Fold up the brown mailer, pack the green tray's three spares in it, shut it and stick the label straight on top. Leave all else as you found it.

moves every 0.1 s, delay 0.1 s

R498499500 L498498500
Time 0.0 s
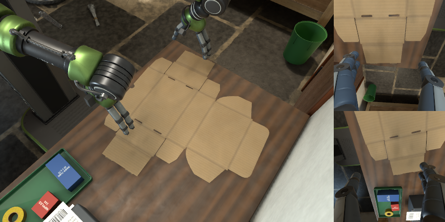C559 R462655338500600500579500438126t500425646i512574647m488574647e398572356 L526664418500600500421500562126t500575645i512426647m488426647e468568438

hold
hold
hold
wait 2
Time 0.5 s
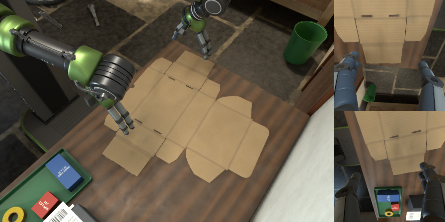C559 R462655338500600500579500438126t500425646i512574647m488574647e398572355 L526664418500600500421500562126t500575645i512426647m488426647e468568438

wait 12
R498499499500501500500t500501500i500499500m500499500 L497498499500499499500t500499500i500501500m500501500
R500498493499508500500t500509500i500491500m500491500 L497500491498495497500t500495500i500505500m500505500
R502497486499515499500t500512500i500488500m500488500 L497502480496490493500t500495500i500505500m500505500
R503496480498521496500t500511499i500489499m500489499 L496505470493485490500t500495500i500505500m500505500
R502496477498523494500t500510499i500490499m500490499 L495505463492482489500t500495500i500504500m500504500
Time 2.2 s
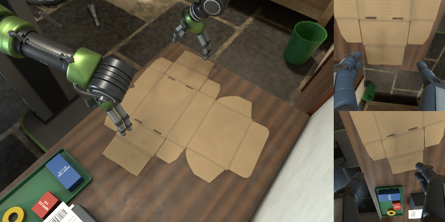C559 R463655336500600499573499432111t500435646i512563647m488563647e398571354 L526664415504600498418504557122t500570646i512431647m488431647e467569438

R501496476498524494500t500511500i500489500m500489500 L493504460491480489500t500495500i500504500m500504500
R501495476498524494500t500512500i500488500m500488500 L492501460490479490500t500496500i500504500m500504500
R501494476499524495500t500512500i500488499m500488499 L489500461490478492500t500496500i500504500m500504500
R500494477500524496500t500512495i500488494m500488494 L488498462489478493500t500496500i500504500m500504500
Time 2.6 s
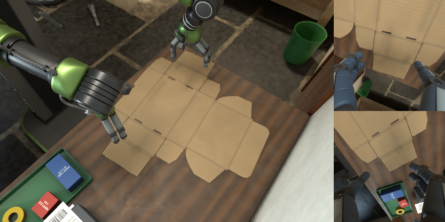C559 R464654329505600496553494416084t500449645i512550647m488550647e394573351 L525666403516598491409518538111t500564646i512437647m488437647e460575437

R500493478500525496500t500512489i500487488m500487488 L486497462489477495500t500496500i500504500m500504500
R499493478501525497500t500513485i500487486m500487486 L484495463488477496500t500496500i500504500m500504500
R499492479502525497500t500512489i500489490m500489490 L480493464488477498500t500496500i500504500m500504500
R498492479502525497500t500511494i500490495m500490495 L477491465488478499500t500496500i500504500m500504500
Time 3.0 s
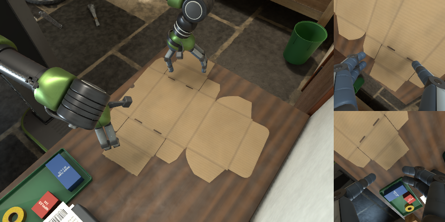C559 R464652322508600495529493405049t500465633i512532633m488532633e391575349 L521665391525596485404527512101t500559646i512441647m488441647e453580438

R497491479503525497500t500510498i500491499m500491499 L474489467488478501500t500496500i500504500m500504500
R496491480503524497500t500506500i500495500m500495500 L472488468488478503500t500496500i500504500m500504500
R496490480504524498500t500501500i500499500m500499500 L470486469488478505500t500496500i500504500m500504500
R496490481505524498500t500505498i500496499m500496499 L468485470488478507500t500496500i500504500m500504500
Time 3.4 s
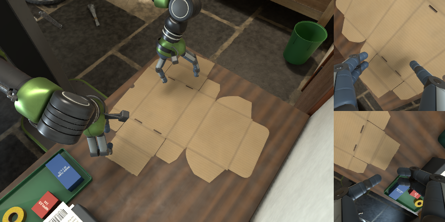C559 R464650315509599496503495400030t500476630i512523631m488523631e387576346 L513662380528594480404525486091t500554646i512446647m488446647e444585440

R496489482506524498500t500501500i500499500m500499500 L466483471488479509500t500496500i500504500m500504500
R496489482506524498500t500504498i500497499m500497499 L463482473487480510500t500496500i500505500m500505500
R495488483507524498500t500500501i500499500m500499500 L461480474487481511500t500496500i500505500m500505500
R495487483507524498500 L459478476488482513500t500496500i500505500m500505500
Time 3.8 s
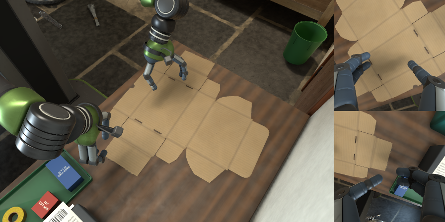C559 R463647309510599499477501403025t500479629i512521630m488521630e384578344 L503657371525593474409514462081t500550646i512451647m488451647e437589442

R494486484508524498500t500499501 L457476477488483514500t500496499i500505499m500505499
R494486485509523497500 L455475479489484516500t500496497i500505497m500505497
R494486486509523497500 L453473481489485518500t500495496i500505495m500505495
R495486486509521497500 L452472482489486519500t500494493i500505493m500505493
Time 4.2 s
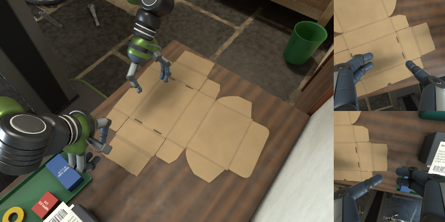C559 R461643304513599505454510412026t500478630i512521630m488521630e380579342 L490650364516593467417495445069t500544644i512458645m488458645e429592446

R496489490507516498500 L453471484490487519500t500495493i500504493m500504493
L455471486491489518500t500495493i500504493m500504493
L461475490492491516500t500495493i500504493m500504493
L469480492494493513500t500495494i500505494m500505494
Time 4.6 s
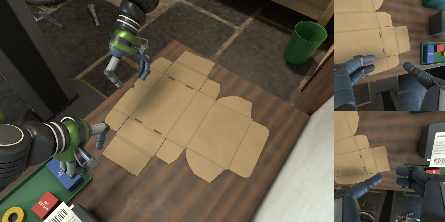C559 R460640301516598510440518422026t500478630i512521630m488521630e377580341 L476641358503591459428474436056t500537635i512464636m488464636e422594450

L480487496t500496495i500505496m500505496
Lt500496497i500505498m500505498
Lt500496499i500504499m500504499
L498499500499500501500t500495500i500505500m500505500
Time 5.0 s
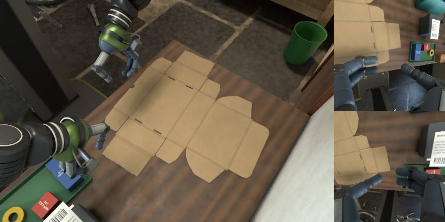C559 R460640301516598510440518422026t500478630i512521630m488521630e377580341 L469637357497590456434465433044t500532630i512470631m488470631e419595452

Lt500495500i500505500m500505500
Lt500495500i500505500m500505500
Lt500495500i500505500m500505500
Lt500495500i500505500m500505500
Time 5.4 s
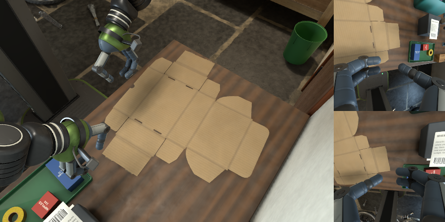C559 R460640301516598510440518422026t500478630i512521630m488521630e377580341 L469637357497589455434464434032t500525630i512476631m488476631e419595452

Lt500495500i500505500m500505500
R499499501 Lt500495500i500505500m500505500
R499498502 L499499501t500495500i500505500m500505500
Lt500495500i500505500m500505500
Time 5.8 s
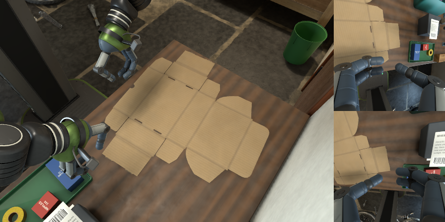C559 R460640301516598510440518422026t500478630i512521630m488521630e377580341 L469637357497589455434464434020t500519630i512482631m488482631e419595452

Lt500495500i500505500m500505500
R499499501 Lt500495500i500505500m500505500
Lt500495500i500505500m500505500
Lt500495500i500505500m500505500
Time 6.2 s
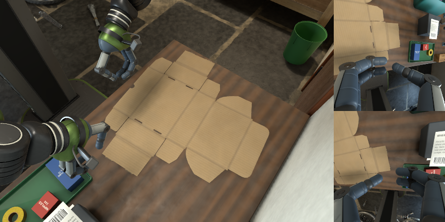C559 R460639301516598510440518422026t500478630i512521630m488521630e377580341 L469637357497589455434464434008t500513630i512488631m488488631e419595452

Lt500495500i500505500m500505500
Lt500495500i500505500m500505500
Lt500498499i500502499m500502499 B503503502
Lt500492495i500506497m500506497 B513510510
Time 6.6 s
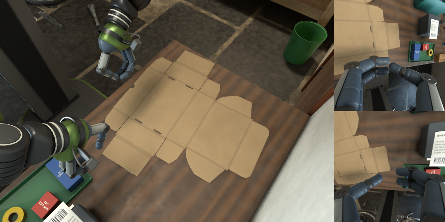C559 R460640301516598510440518422026t500478630i512521630m488521630e377580341 L469637357497589455434464434000t500507630i512493631m488493631e419595452

Lt500486489i500511493m500511493 B526521519
L504501502t500484486i500514491m500514491 B536530526
Lt500489492i500510494m500510494 B540534529
Lt500494497i500506497m500506497 B537531528
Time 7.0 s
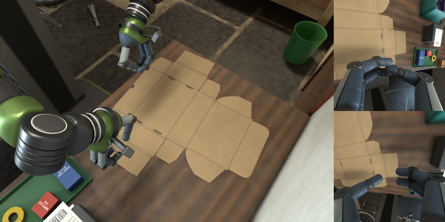C559 R481639308516598511444518419026t500478630i512521630m488521630e393580342 L486637363500589455438464430000t500500624i512498628m488498628e429595455

Lt500499500i500502500m500502500 B529524522
Lt500502502i500499501m500499501 B515513511
R488495500 Lt500504503i500497502m500497502
Lt500503502i500498501m500498501
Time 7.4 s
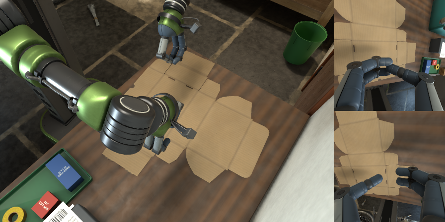C559 R504640316514598511449517416026t500478630i512521630m488521630e414581346 L506638372501589454442463427000t500503627i512497629m488497629e443595461

L494497498t500502501
hold
hold
hold
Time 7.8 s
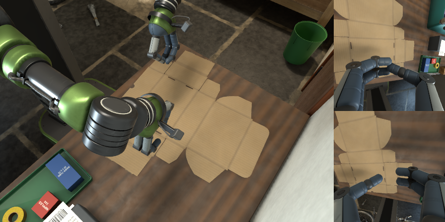C559 R499639315516598512449518416026t500478630i512521630m488521630e413580345 L502637371502589455442464427000t500504627i512496630m488496630e443595461

hold
hold
Lt500500501
Li500501500m500501500
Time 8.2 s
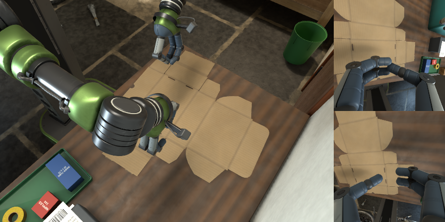C559 R501640315515598511449518416026t500478630i512521630m488521630e414580346 L504637371501589455442464427000t500505627i512496630m488496630e443595461

hold
hold
Lt500499500
hold
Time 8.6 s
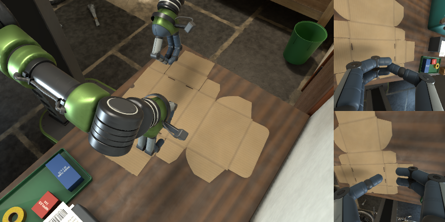C559 R501640315515598511449518416026t500478630i512521630m488521630e414580345 L503637371501589455442464427000t500504628i512496631m488496631e443595461

hold
hold
hold
R499500500 L499501501
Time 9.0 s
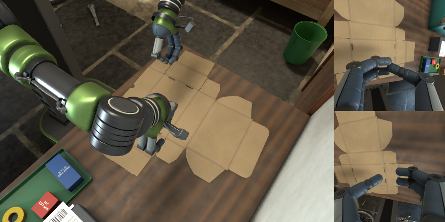C559 R501639315515598511449518416026t500478630i512521630m488521630e414580346 L503637371501589455442464427000t500504628i512496631m488496631e443595461

R500505500e502504499 L500506501e502506499
R500513501e502512499 L500513501e502513499
R499522501e501521499 L499522501e501521499
R499530501e502525499 L499529500e501526499
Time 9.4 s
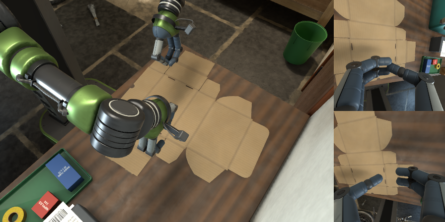C559 R501642315515598511449518416026t500478630i512521630m488521630e414581345 L503640371501589455442464427000t500504628i512496631m488496631e443597461

R499533501e502527499 L499533500e501528499
R499532501e502528499 L499532500e502529499
R499530501e501528499 L499530501e501529499
R499528501e501528499 L499528501e501529499
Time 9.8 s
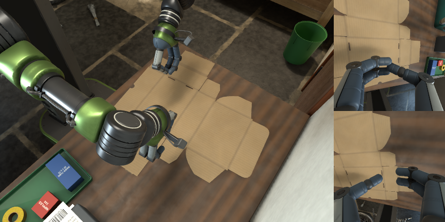C559 R501652315515598511449518416026t500478630i512521630m488521630e414590345 L503650371501589455442464427000t500504628i512496631m488496631e443605461

R499527501e501528499 L499528501e501529499
R499528501e502528499 L499528501e502529499
R499528500e502528499 L499529501e502529499
R499528500e502528499 L500529500e502529499
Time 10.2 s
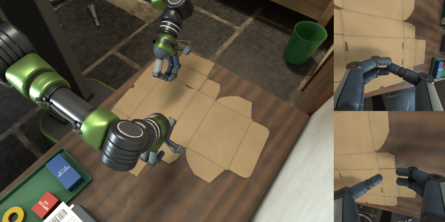C559 R501661315515598511449518416026t500478630i512521630m488521630e414599345 L503659371501589455442464427000t500504628i512496631m488496631e443614461

R499528500e502528499 L500528500e502529499
R499525501e501528499 L500525500e502529499
R499519501e501526500 L499519501e501527499
R499511501 L499511501
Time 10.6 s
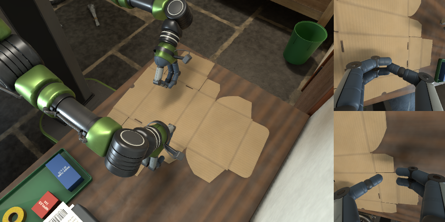C559 R501669315515598511449518416026t500478630i512521630m488521630e414608345 L503667371501589455442464427000t500504628i512496631m488496631e443623461

hold
hold
hold
hold
hold
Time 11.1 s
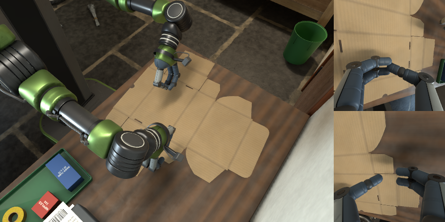C559 R501671315515598511449518416026t500478630i512521630m488521630e414612345 L503669371501589455442464427000t500504628i512496631m488496631e443627461

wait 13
R500507501 L497507496
R500515501 L494515491
R500523501 L490526485
R500528501 L487532481
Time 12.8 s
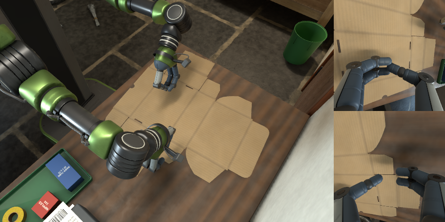C559 R501673315515598511449518416026t500478630i512521630m488521630e414612345 L503671370501589455442464427000t500504628i512496631m488496631e443627460

R501527501 L487535481
R500522501 L489533484
R500514501 L493528490
L495523495
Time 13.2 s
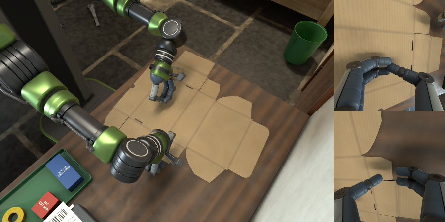C559 R501682315515598512449518416026t500478630i512521630m488521630e416611344 L499681364501589455442464427000t500504628i512496631m488496631e444627459

L498519498
L499516500
L498515500
L498514500m500499501
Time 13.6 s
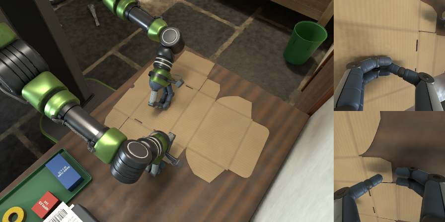C559 R501683316515598511449518416026t500478630i512521630m488521630e416610344 L499686363502589455442464427000t500504628i512496631m488498629e445627457

Li500501499
hold
Lt500500499
Lt500500499m500497503
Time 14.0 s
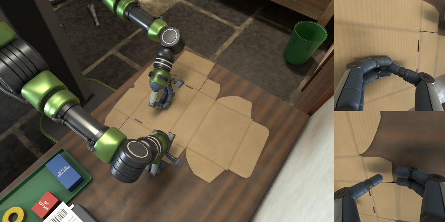C559 R501683316515598511449518416026t500478630i512521630m488521630e416610344 L499686363502590456442466426000t500504628i512496630m488499627e445626457

L497512500498500501500t500501500
Lm500496503
R501500499
R501500498 Li500501500
hold
Lm500495504
hold
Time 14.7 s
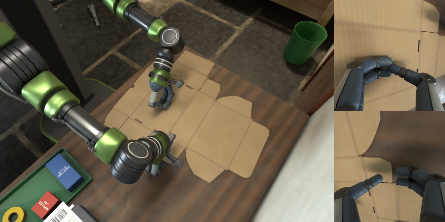C559 R501683315515598511449518416026t500478630i512521630m488521630e417610343 L499687363503590456442466426000t500506627i512497630m488499627e445627457

hold
R501509502
R503516504 Lt500501501
R505517507500499500500 Lm500494504
R506512509 Lt500501500
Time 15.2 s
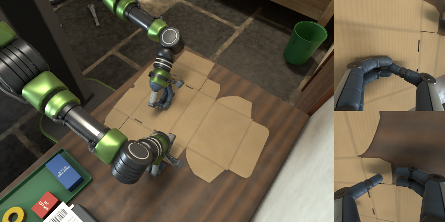C559 R501685316515598511449518416026t500478630i512521630m488521630e417609343 L499686363503590456442466426000t500506627i512497630m488499627e445627457

R506503510
R505496509
R503490507m500501501
R503485506 Lt500501501
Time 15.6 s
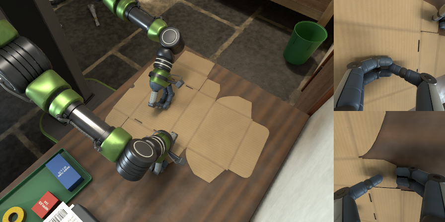C559 R503687318515598511449517416026t500478630i512521631m488521631e419608344 L499687363503590456442466426000t500506627i512497630m488499626e445626457

R504480507501500500500i500498499
R505477509502500499500m500497499
R507475511504500498500i500496498
R508475514505500497500i500495498m500495499 Lm500494504
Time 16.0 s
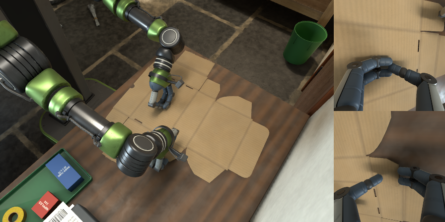C559 R504682319515598512449518416030t500478630i512524632m488525632e418610345 L499687363503590456442466426000t500507627i512497630m488499626e445627457

R510477517506499496500i500494498m500494498
R512480520506499496500i500494498m500493498
R514484523507499496500i500499500m500491498
R515488526509499495500i500501501m500491499
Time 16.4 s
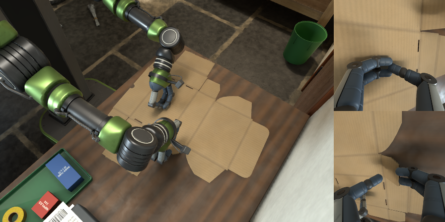C559 R506674323518597516450524417027t500478630i512520630m488525630e417611346 L499687363503590456442466426000t500507627i512497630m488499626e445626457

R517497528512499493500i500502501 L497512500
R517506530515499491500i500503502m500496502
R517516530513499492500i500505503m500499503
R516525529510500494500i500504502m500504505
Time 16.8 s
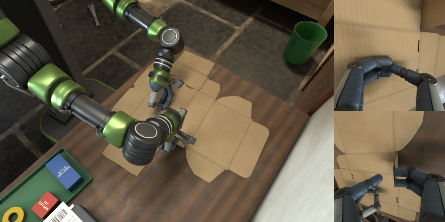C559 R512671331524593527453535419021t500478630i512518629m488514626e418610347 L499687363503590456442466426000t500507627i512497630m488499626e445626457

R516528525506500496500i500501500m500505504 Lm500493505
R512531520m500504502
R508531514m500504502
R505529509m500504501
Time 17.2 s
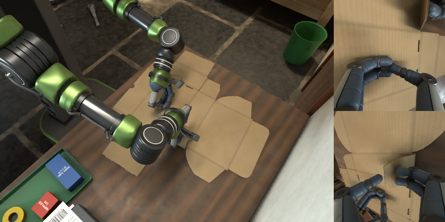C559 R517679340529589535456545422025t500478630i512521631m488518631e423607347 L499687363503590456442466426000t500507627i512497630m488499626e445627457

R502520504
Lt500501501
Rm500505502
hold
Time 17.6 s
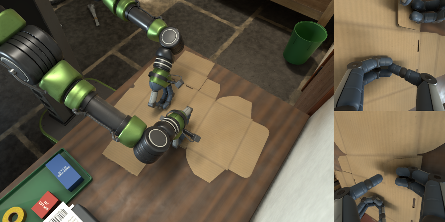C559 R518684341529589534455544422024t500478630i512521630m488518630e428602345 L499686363503590456442466426000t500507627i512497630m488499626e445626457

Rm500507503
R499508502 Lt500501500
Rm500508504
R499507502
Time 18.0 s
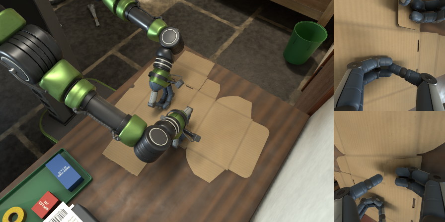C559 R518684341528590533454543422024t500478630i512520630m488518629e428603346 L499686363503590456442466427000t500507627i512497630m488499626e445626457

R499500501m500509504
R498492500m500510505
R496485498i500501501
R494479494
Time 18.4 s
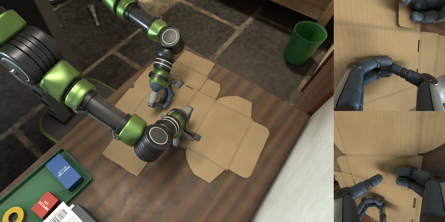C559 R518684342528590534455543422027t500478630i512521631m488522632e427604346 L499687363502590456442465426000t500508627i512497630m488499625e445626457

R493477491
R492478488m500501500
R491481486m500499499
R490482484m500497499
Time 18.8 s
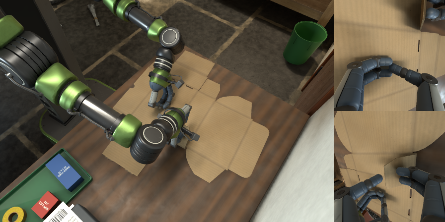C559 R516677339529589535456545422029t500478630i512521631m488527634e422608347 L499687363503590456442466426000t500508627i512497630m488499625e445627457

R488483482m500495498
R485484481499500501500m500495498
R475488482495500503500
R464492485490501506500
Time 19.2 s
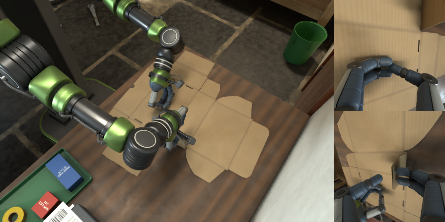C559 R512672334529589534455544422027t500478630i512521631m488522632e419610346 L499687363503590456442466426000t500508627i512497630m488499625e445627457

R451499491487501508500i500500499
R442503498486501509500
R437508507489501507500
R435511513492501506500
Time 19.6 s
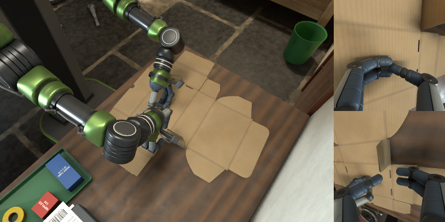C559 R498671331522595522452531418026t500478630i512521630m488521631e408617352 L499687363503590456442466426000t500508627i512497630m488499625e445627457

R436513518494501504500
R436514521496500503500 Lt500500501m500494506
R437515522496500503500
R437515523497500503500
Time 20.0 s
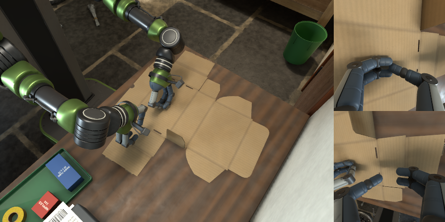C559 R478675336518597515450523416026t500478630i512521630m488521631e392625362 L499687363503590456442465426000t500508627i512497630m488499625e445626457

R440514521497500503500 Lm500494505
R446514519497500503500
R459516515
R472517510
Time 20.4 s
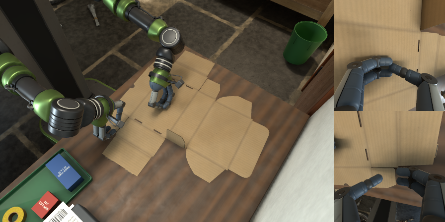C559 R460679342516598512449519416026t500478630i512521630m488521631e376629373 L499687363503590456442465426000t500508627i512497630m488499626e445626457

R485514505499500501500
hold
hold
hold
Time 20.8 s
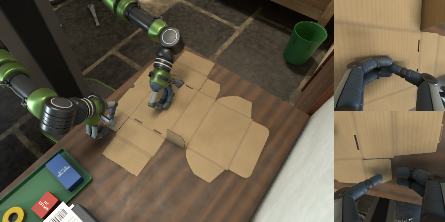C559 R454683344515598511449517416026t500478630i512521630m488521631e370629378 L499687363503590456442465426000t500508627i512497630m488499626e445626457

hold
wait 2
R502509501
R503517504
R505518507
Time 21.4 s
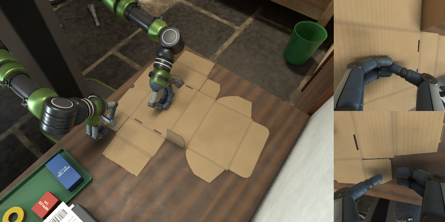C559 R454684345515598511449517415026t500478630i512521630m488521631e370629378 L499687363503590456442466426000t500508627i512497630m488499626e445626457

R506513510
R506504510
R506497509
R504491507
